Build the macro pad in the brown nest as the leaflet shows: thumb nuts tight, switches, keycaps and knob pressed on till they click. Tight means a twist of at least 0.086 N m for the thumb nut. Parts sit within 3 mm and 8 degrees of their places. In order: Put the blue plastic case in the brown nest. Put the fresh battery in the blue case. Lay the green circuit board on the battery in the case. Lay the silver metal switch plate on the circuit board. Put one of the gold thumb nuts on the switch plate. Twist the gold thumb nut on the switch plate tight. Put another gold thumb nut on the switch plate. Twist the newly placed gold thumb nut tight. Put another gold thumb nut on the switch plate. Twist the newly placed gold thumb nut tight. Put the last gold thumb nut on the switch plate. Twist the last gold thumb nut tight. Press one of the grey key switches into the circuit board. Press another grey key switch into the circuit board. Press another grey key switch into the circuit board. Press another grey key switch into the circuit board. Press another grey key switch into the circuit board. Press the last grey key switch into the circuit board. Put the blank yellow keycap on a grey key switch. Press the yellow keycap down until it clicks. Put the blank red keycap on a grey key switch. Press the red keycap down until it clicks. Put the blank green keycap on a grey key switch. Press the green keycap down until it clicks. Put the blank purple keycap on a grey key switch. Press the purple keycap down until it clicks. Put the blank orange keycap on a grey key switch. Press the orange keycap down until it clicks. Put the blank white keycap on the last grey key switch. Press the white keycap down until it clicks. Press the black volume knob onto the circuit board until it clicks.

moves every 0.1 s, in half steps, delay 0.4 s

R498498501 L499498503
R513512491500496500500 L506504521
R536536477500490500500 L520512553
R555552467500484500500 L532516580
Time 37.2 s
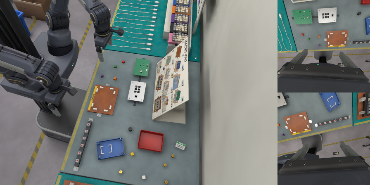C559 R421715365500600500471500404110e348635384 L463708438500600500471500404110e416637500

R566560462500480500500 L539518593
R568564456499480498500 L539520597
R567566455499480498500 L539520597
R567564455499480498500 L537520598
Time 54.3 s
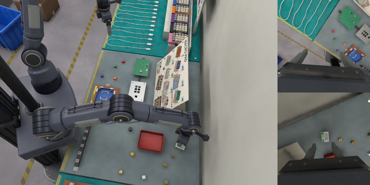C559 R562766340499600501459500409052e487679341 L458716494500600500537500407110e389632465

hold
hold
hold
hold
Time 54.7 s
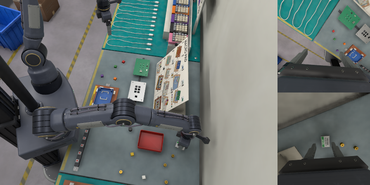C559 R563772340500600500460500408052e489686340 L458716494500600500537500407110e389632465

hold
R496498502
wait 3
R495516494
R494534488500502500500
R495536489
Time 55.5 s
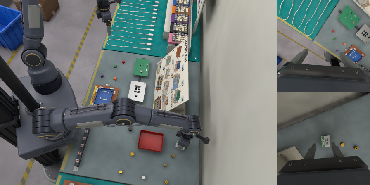C559 R563771340500600500460500408052e489685340 L458716494500600500537500407110e389632465

R496526497
R496516500
R497508499
R499502498
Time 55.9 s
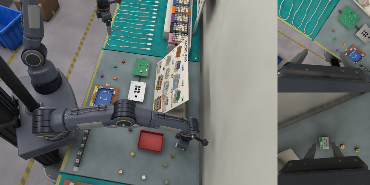C559 R562776338500600500459500409052e490687340 L458716494500600500537500407110e389632465

hold
hold
R498498501500500500460
R498498501500500500460
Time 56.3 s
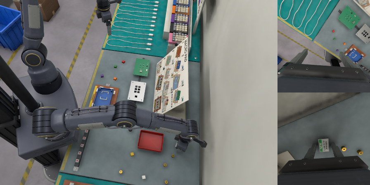C559 R562780338500600500459500409052e490689340 L458716494500600500537500407110e389632465

R497498499500500500460
R496498500500500500460
R497498499499500498464
hold
R497498499500500500500
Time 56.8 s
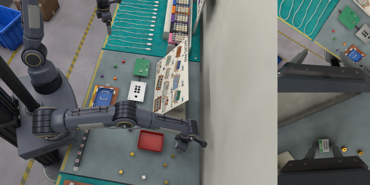C559 R562780338500600500459500409043e490689340 L458716494500600500537500407110e389632465

hold
hold
hold
hold
R498462501
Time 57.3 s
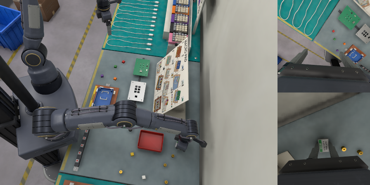C559 R562780338500600500459500409033e490689340 L458716494500600500537500407110e389632465

R496426502
R485410510500504500500
R468424521500508500500
R441450539500516500500
R418480555500524500500
R406496562500526500500
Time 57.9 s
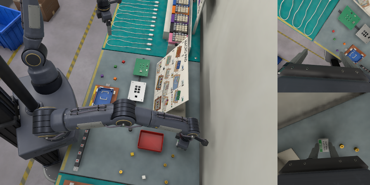C559 R562772338500600500459500409033e489684340 L458716494500600500537500407110e389632465

R404498563501526502500
R406498562501526502500
R407498564501526502500
R407498564500526500500
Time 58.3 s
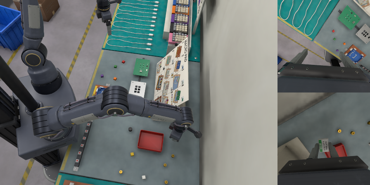C559 R551762346501600500449500414033e481666344 L458716494500600500537500407110e389632465

R406498562498526501500
R406498562499526503500
R409498563500526500500
R407500564500528500500
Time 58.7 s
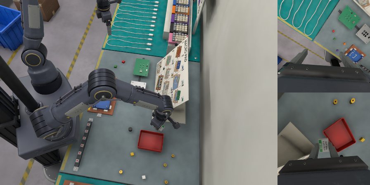C559 R533762359501600500435501424033e470652351 L458716494500600500537500407110e389632465

R405498565500530500500
R405498565501532502500
R408498565501534502500
R408500565500536500500
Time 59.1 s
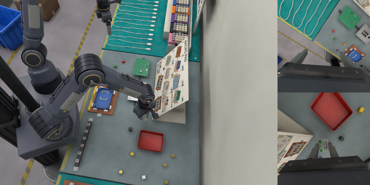C559 R510762374500600500419500441033e459644360 L458716494500600500537500407110e389632466

R409500564500538500500
R408498565500540500500
R412498565500538500500
R412500565500538500500
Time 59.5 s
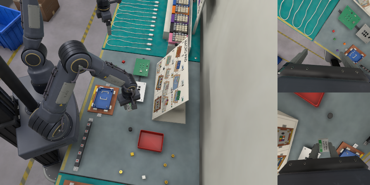C559 R490761389500600500408500462033e447640370 L458716494500600500537500407110e389632466

R415502562503536501500
R429512550503530501500
R450524535500522500500
R473526518500512500500
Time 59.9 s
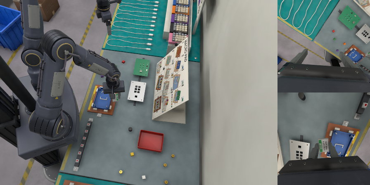C559 R470761403500600499400500490033e431639382 L458716494500600500537500407110e389632466

R489520505
R496510497
hold
hold
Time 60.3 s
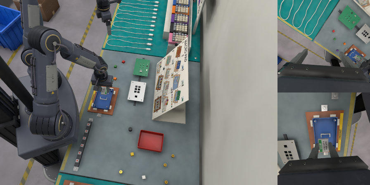C559 R455764415500600499401500513033e418641390 L458716494500600500537500407110e389632466

hold
hold
R501498497
R503498496
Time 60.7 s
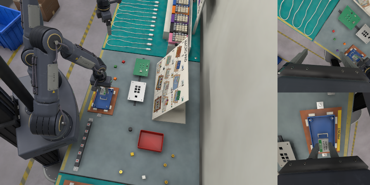C559 R454767416500600500401500515033e418643392 L458717494500600500537500407110e389632466

hold
hold
hold
hold
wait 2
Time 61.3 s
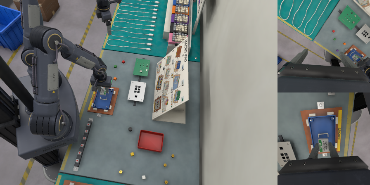C559 R454767415500600500401500515033e419643392 L458717494500600500537500407110e389632466

R499514494
R498528492500502500500
R498530492
R497526495
R498520496
R499514498
R500512500
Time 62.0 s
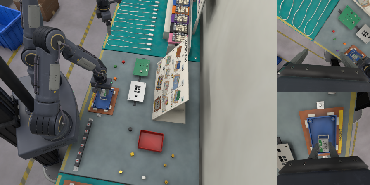C559 R454770415500600499401500515033e420645393 L458717494500600500537500407110e389632466

R499512498
hold
hold
hold
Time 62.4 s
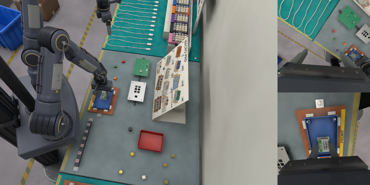C559 R454775414500600499401500516033e423647396 L458717494500600500537500407110e389632466

R499502498500500500513
hold
hold
R499500498
hold
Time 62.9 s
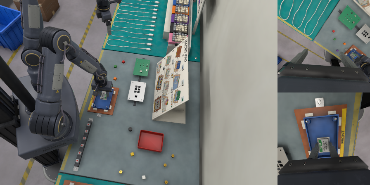C559 R454777414500600500401500516033e424648396 L458717494500600500537500407110e389632466

hold
hold
hold
R499466498 L524520485500486500500
R500432496 L553544473500470500500
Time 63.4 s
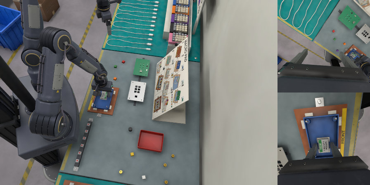C559 R454777414500600500401500516046e424648397 L458717494500600500537500407110e389632466

R506420490500496500500 L569556464500462500500
R515424481500488500500 L573560463502458499500
R534448458500470500500 L575562462502458499500
R556472433500454500500 L577564461500458500500
R566488423498448501500 L577564461499458498500
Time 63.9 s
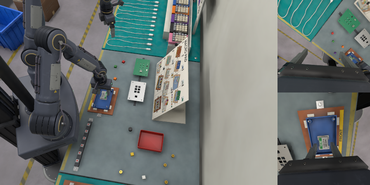C559 R454770414500600500401500515046e420644393 L463721492500600500547500412110e395634465

R568490422500446500500 L577564461501456497500
R566490423500446500500 L573562463502458499500
R569490420499444498500 L577564461500456500500
R568492422499446498500 L576562463499456498500
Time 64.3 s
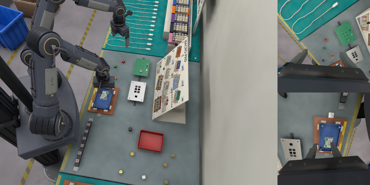C559 R462758406500600500400500495046e423636381 L480735484499600500572501431110e413641463

R567492421500446500500 L574562464501458497500
R566490423500444500500 L559560470501466497500
R566490423499446498500 L541554479501476497500
R566490423499446498500 L521540489
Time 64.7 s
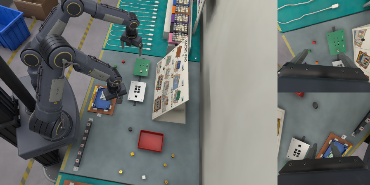C559 R477756389500600500411500455046e437634367 L497749476499600500591501458110e431653457

R566490423500444500500 L507526496500496500500
R566490423500444500500 L500512500
R567492425499446498500
R562492428499448498500
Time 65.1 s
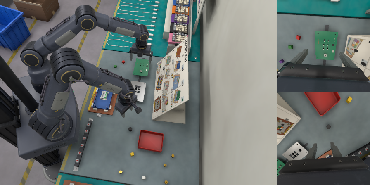C559 R492755373500600501436500423046e447634353 L510763470500600500598500482110e442667452

R557492435499452498500
R543492449500464500500
R527494468500476500500
R512496485
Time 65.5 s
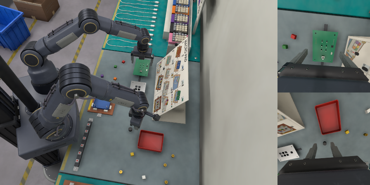C559 R507753356500600501473501404046e454638341 L511767469499600500599501484110e444670452

R502498495499496498500
hold
hold
hold
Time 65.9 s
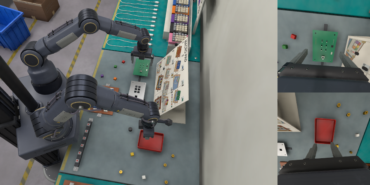C559 R516752345500600501498501400046e459641335 L511767469500600500599501484110e444670452

hold
R497498504
hold
hold
hold
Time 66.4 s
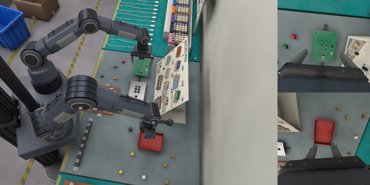C559 R517752344500600500502500400046e459641334 L511767469500600500599501484110e444670452

L498522501
L498544501
L498546501499500498500
L498530501
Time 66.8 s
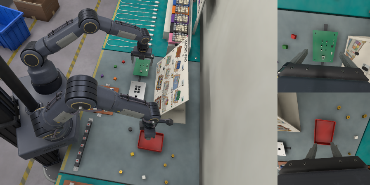C559 R517752344500600500502500400046e459641334 L511767469500600500599501484110e444670452

L496518502
L498508501
hold
hold
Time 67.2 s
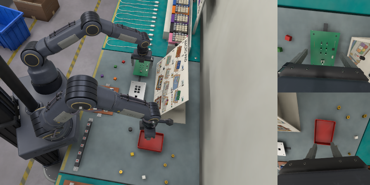C559 R517752344500600500502500400046e459641334 L511775469500600500599500484110e446674453

L497498499500500500460
L497498499500500500460
L497498499500500500460
hold
L498498501500500500460
L498498501500500500490
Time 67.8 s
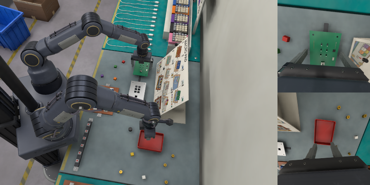C559 R517752344500600500502500400046e459641334 L511776469500600500599500484110e447676453

L498498501500500500490
L498498501500500500490
hold
hold
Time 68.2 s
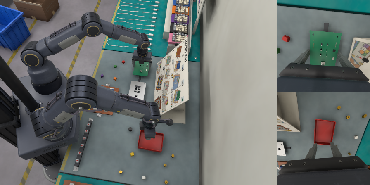C559 R517752344500600500502500400046e459641334 L511776469500600500599500484094e447676453

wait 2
L497464499
L493430495
R496498500 L476424476
L457444455
L440468436
L428488425
